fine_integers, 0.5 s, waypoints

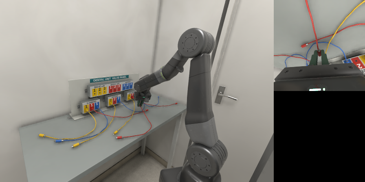R 559 153 915, 42 3 -91, -8 100 -1, 11. Base. Camera -253 387 1298, 92 -23 -31, -22 -97 8
55948,15314,91456,-1085,27040,127,1147,0,0,0

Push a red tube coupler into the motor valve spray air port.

58752,26353,92290,-5876,26493,1315,3,3,3,0
